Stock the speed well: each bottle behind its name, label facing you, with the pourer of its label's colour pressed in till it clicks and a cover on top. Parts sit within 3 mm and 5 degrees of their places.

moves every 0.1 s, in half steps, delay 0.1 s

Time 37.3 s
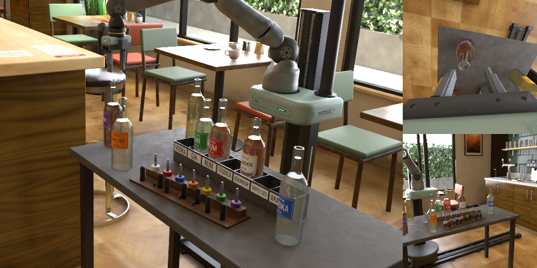C518 R427604749501600500559500581054e512528776

R485496508
R494500503
hold
hold
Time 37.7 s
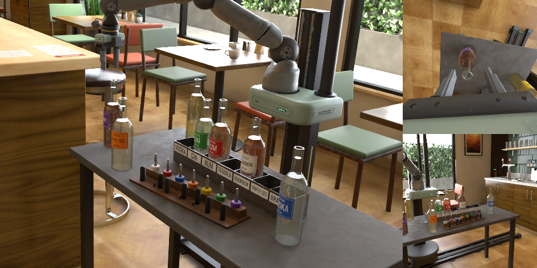C518 R423603752500600500559500581054e509533776

hold
hold
R504512496
R507526489500498500500
R512544481500496500500
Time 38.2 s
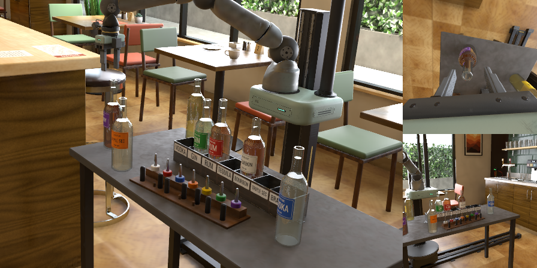C518 R423605751500600500559500581054e509533776

R518560476500496500500
R518564478
R512558483500498500500
R507546489
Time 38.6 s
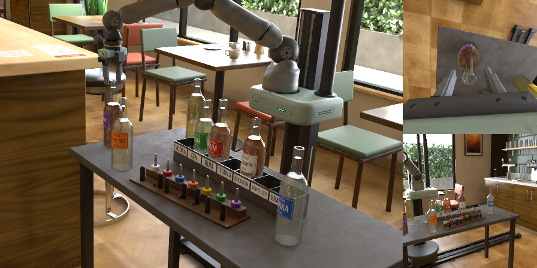C518 R427619746500600500557500582054e508534774

R504532496
R502516500
hold
hold
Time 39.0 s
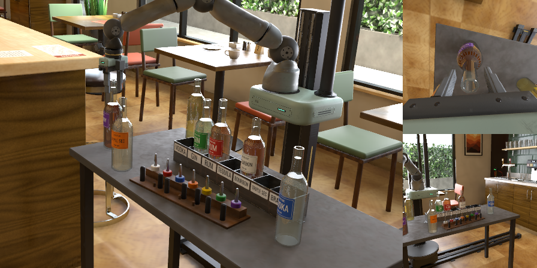C518 R427624745500600500557500582054e508535774

R500498500500500500460
R500498500500500500460
R500500500500500500460
R500500500500500500474
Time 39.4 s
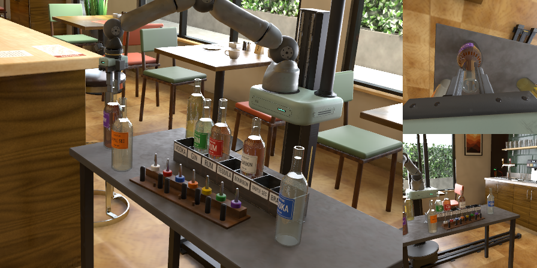C518 R427624745500600500557500582026e508535774

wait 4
R500488500
R500472500
R502440498
R505414493
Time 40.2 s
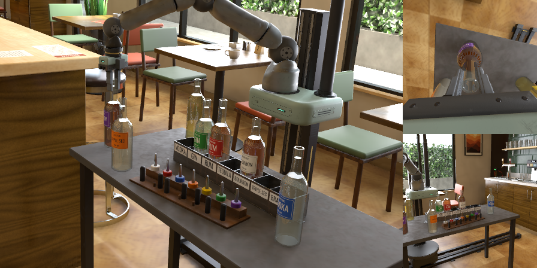C518 R427621745501600500557499582027e508535774

R518396480500498502500
R532398464500496502500
R549420447498494502500
R563444435498494500500
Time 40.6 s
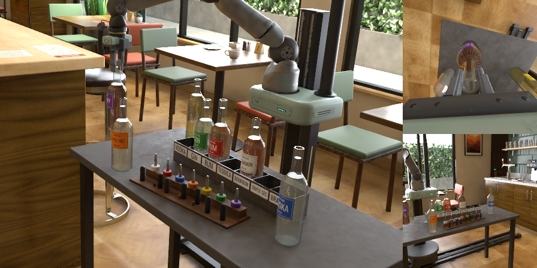C518 R433601740500600501555499584027e514526772

R573466428500494500500
R574480426500492500500
R574490426500492500500
R574492426500492498500
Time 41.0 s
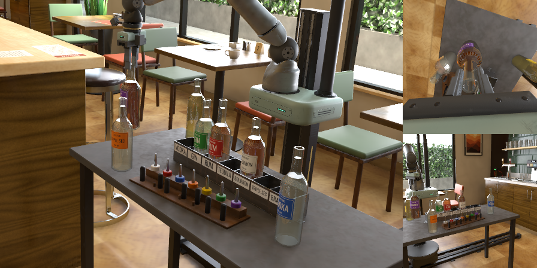C518 R449596723500600500550500587027e524515768

R576492423500492498500
R576490423500494500500
R574492426500494500500
R574492426500492500500
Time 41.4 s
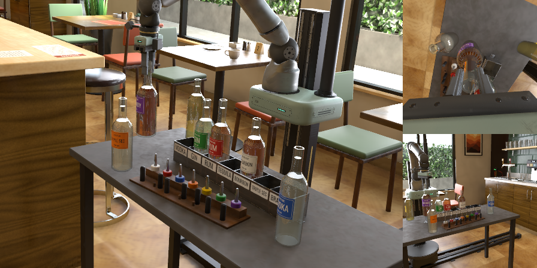C518 R465596706499600500546500589027e531510762

R574492424500492498500
R574492424500492500500
R574492426500492500500
R574492426498492500500
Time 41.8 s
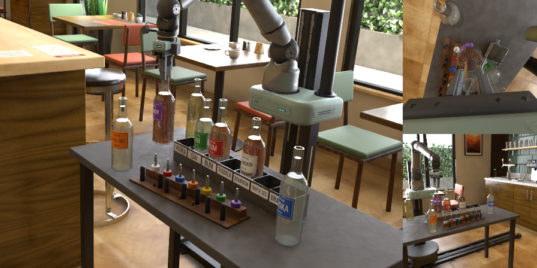C518 R484596687500600501539499592027e538508753

R576492423498492498500
R574492424500494498500
R574492426500494500500
R574494426500492500500
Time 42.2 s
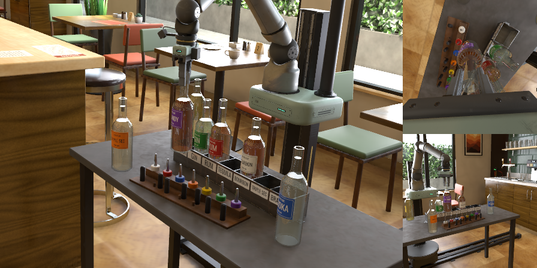C518 R499596672501600501535499594027e541508747

R576492425500492500500
R574492424498492500500
R574492424498492500500
R574492426500494498500
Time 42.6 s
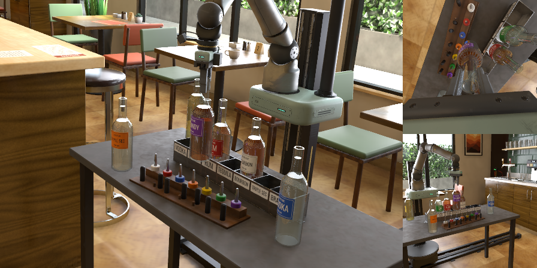C518 R515596655500600500529500596027e546511737

R574494426500494498500
R576494425498492500500
R577492427498492500500
R579492429498492500500
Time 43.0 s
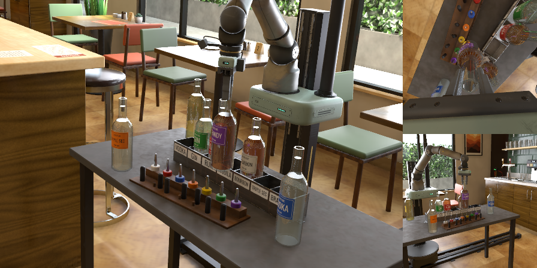C518 R534596636500600501523499597027e552519722

R584492437498492500500
R593492450498492500500
R599492463500492498500
R600492475500494498500
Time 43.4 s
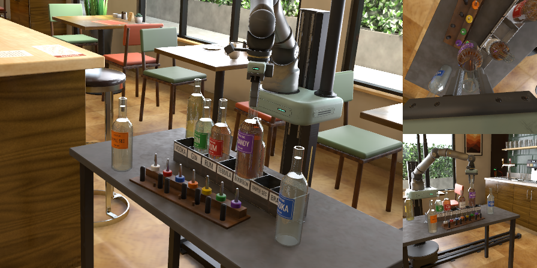C518 R552596625500600500518500598027e559523715

R605492483500494500500
R603492487500492500500
R591494490500492498500
R570498493
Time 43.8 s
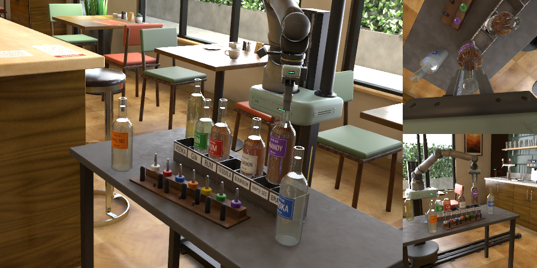C518 R575596621500600500512500599027e568524711

R536504496500498500500
R510512501
R498508502
hold
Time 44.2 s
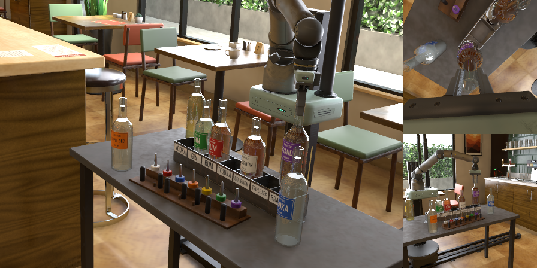C518 R582600620501600500511500599027e572525709

hold
R500492500
R498494500
R498500502500500502500
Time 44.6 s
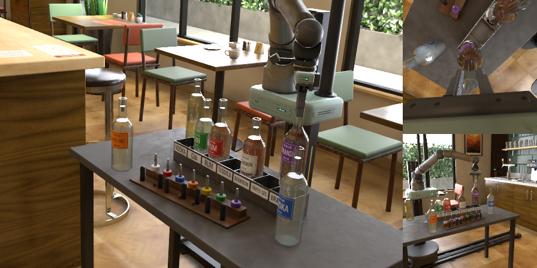C518 R582600620501600500511500599027e572525709

R498512502
R498528502
R500542502
R500558500
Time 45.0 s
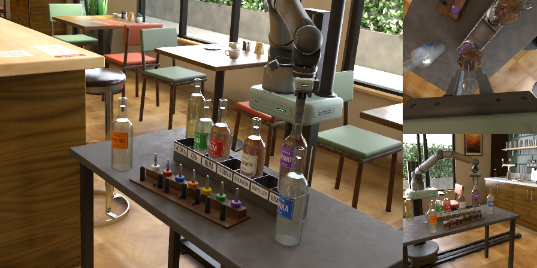C518 R581606620500600500511500599027e572526708

R500568502
R500556502
R500534502
R500518502
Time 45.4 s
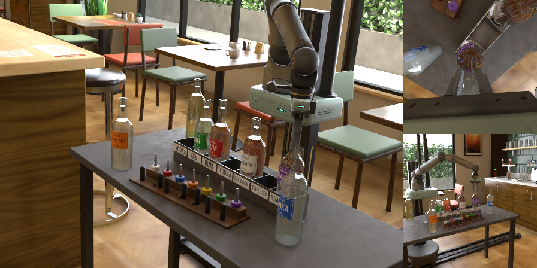C518 R581620620500600500511500599027e571531705

R500512502
hold
hold
R500508502500500500525
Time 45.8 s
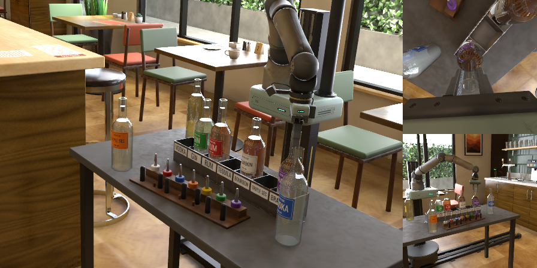C518 R581623620500600500511500599027e571532704

R500508502500500500531
R500506500
R498502500
R488496503
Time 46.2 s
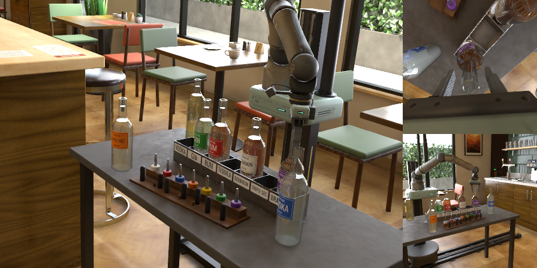C518 R581624620500600500511500599058e571533704

R472488505
R447478508500502500500
R425474514500502500496
R414476527500504500500
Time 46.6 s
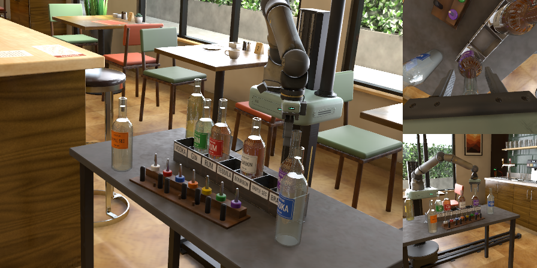C518 R573621621500600500511500599058e567531706

R412482540500506500500
R410486546500508500500
R409488548500508500500
R411488550502508500500
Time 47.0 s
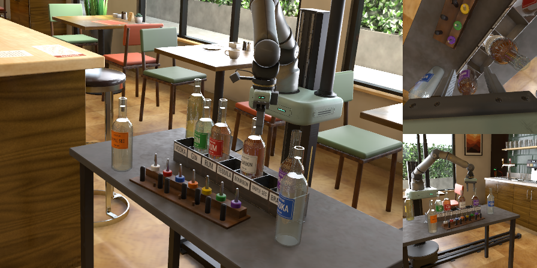C518 R553617630500600500516500599054e558526713

R411488550502508500500
R411490550500508500500
R411490550500508500500
R413490548500508500500
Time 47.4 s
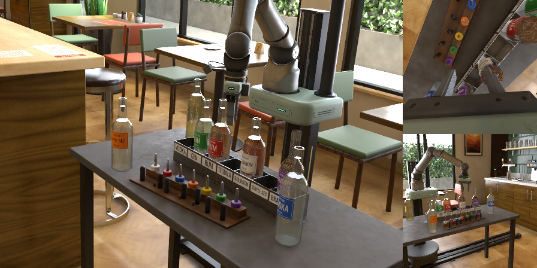C518 R533614641500600500522500597054e550521722

R411490548500508500500
R411488550500508502500
R411488550500508502500
R413490548500508500500
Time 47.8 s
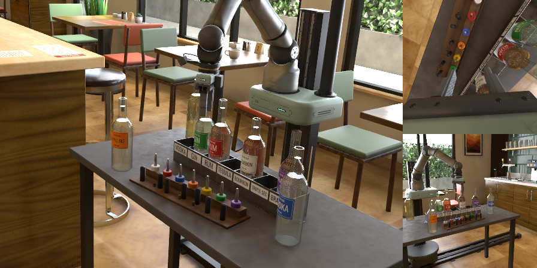C518 R513612652500600500528500596054e542519730

R411490550500508500500
R411490550502508500500
R411490550502508500500
R411492548500508500500
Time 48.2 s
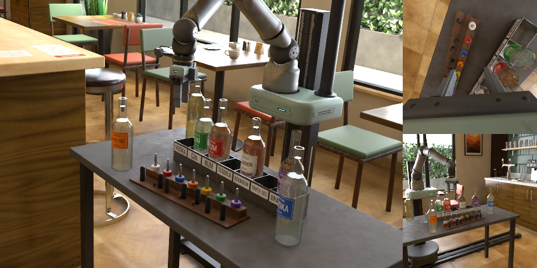C518 R490609665500600500535500594054e534520738

R411490550500508500500
R413490550500508500500
R411490550500508500500
R411488548500508500500
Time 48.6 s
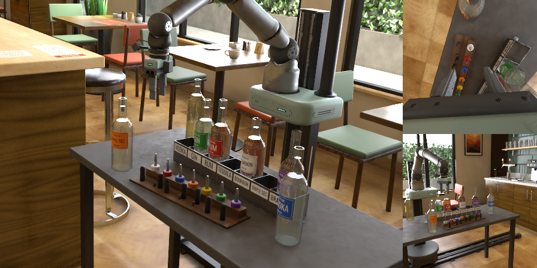C518 R473607675500600500540500592054e528523742

R411490548500508502500
R411492550500508502500
R413490550500508500500
R415490547500508500500
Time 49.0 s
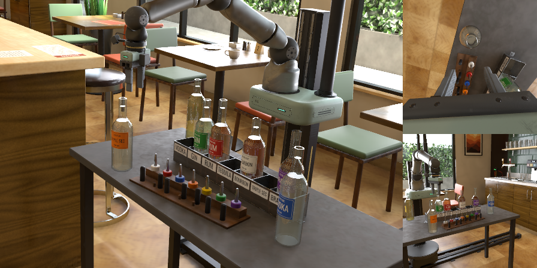C518 R453605686500600500546500589054e520530745

R424492540500508500500
R445494530
R468498518500502502500
R485498508500502502500
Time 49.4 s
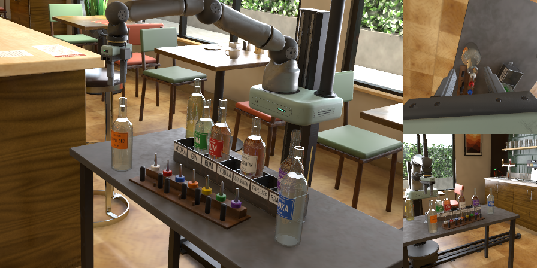C518 R438603694500600500550500587054e512544745

hold
hold
hold
hold
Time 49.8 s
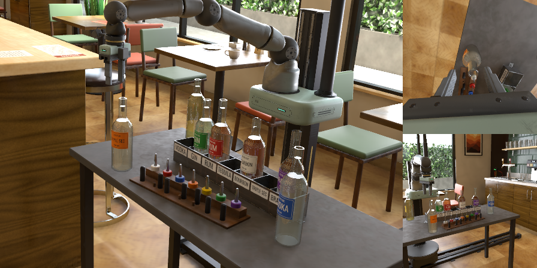C518 R437603694500600500550500586054e512544745

hold
R504508500500496500500
R508518497500488500500
R512532495500480500500
R517544494500472500500
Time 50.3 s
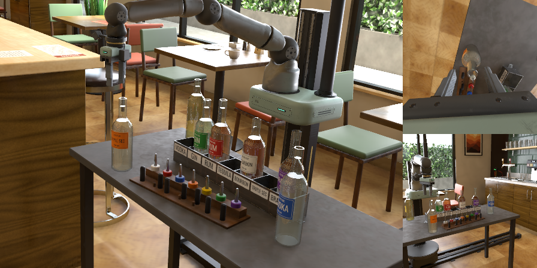C518 R438606694500600500545500589054e512543746

R519550494500466500500
R519552494500468500500
R517554494500474500500
R514552497500482500500
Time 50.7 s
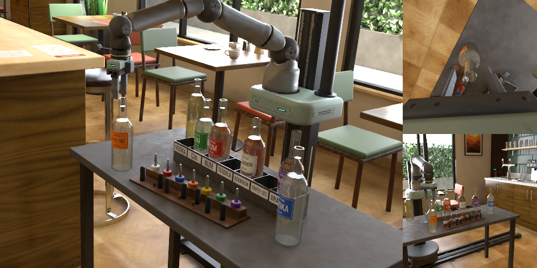C518 R442618692500600500522500597054e512542747

R510544497
R506534497500498500500
R502518500
hold
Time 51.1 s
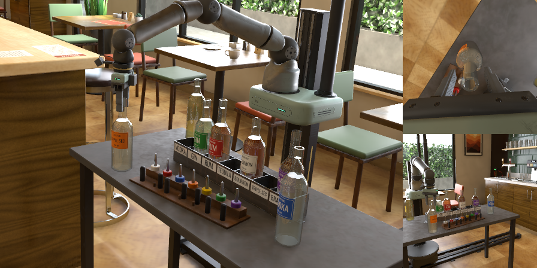C518 R444626692500600501516499599054e511543747

hold
R500498500498500500460
R500498498498500500460
R500500500500500500460
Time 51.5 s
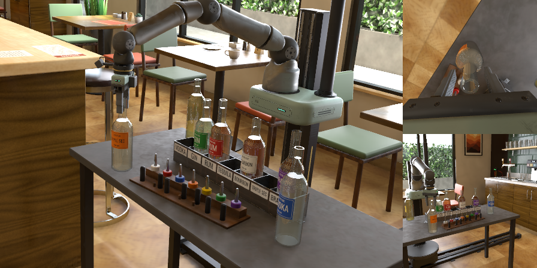C518 R444626692500600500516500599033e511543747

R502500500500500500474
hold
hold
hold
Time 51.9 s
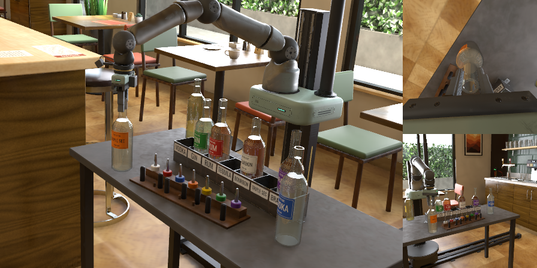C518 R444626692500600500516500599027e511543747

hold
R500488500
R500472500
R502438498
R505410493
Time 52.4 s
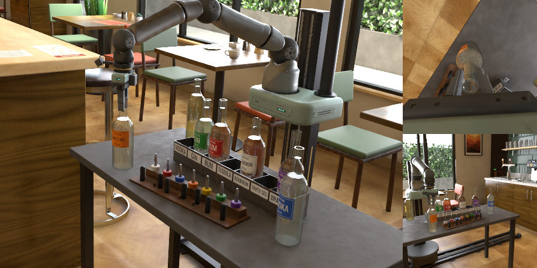C518 R444621692501600500516500599027e512541748

R522392482500502502500
R541398471500504500500
R564420457498506500500
R577446447498508502500
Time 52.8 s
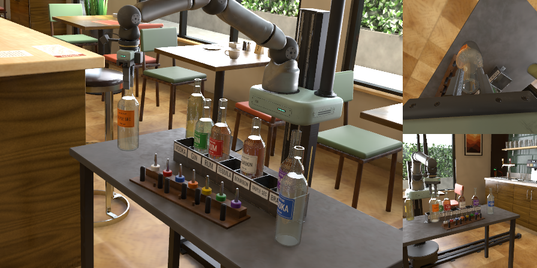C518 R453602686500600500519500598027e519531746

R586466440500510500500
R590482438500510500500
R590490440500510500500
R590490438500510500500
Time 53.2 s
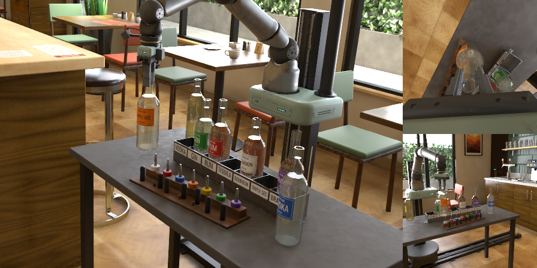C518 R473599672499600500527500596027e529522741

R590492438500508498500
R590494438500508498500
R592492440500510500500
R592490440500510500500
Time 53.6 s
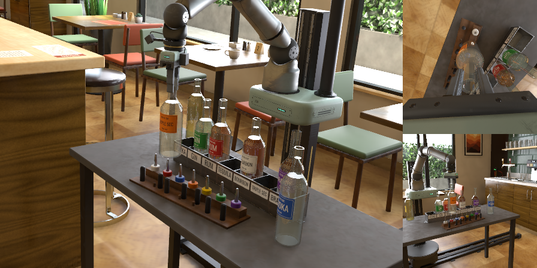C518 R493599658500600500534500594027e537520734

R590492440500508500500
R588492440500508500500
R588492438500510500500
R590492438498510498500
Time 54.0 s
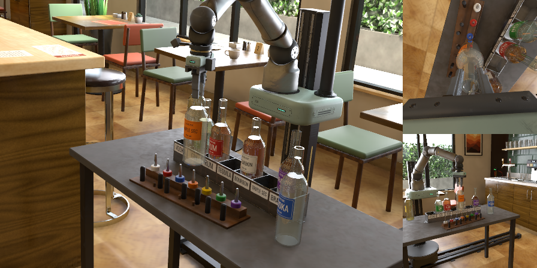C518 R511598646500600501540500592027e543520729

R590494440498510498500
R590492440500510500500
R592492440502508500500
R593492444500508500500
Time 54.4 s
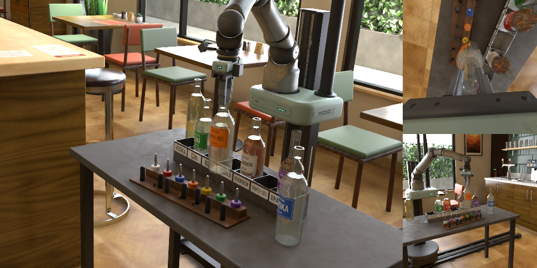C518 R531598632500600501547499588027e552523719

R596494461498510500500
R601492485498512500500
R601490519500510500500
R593490546502510500500
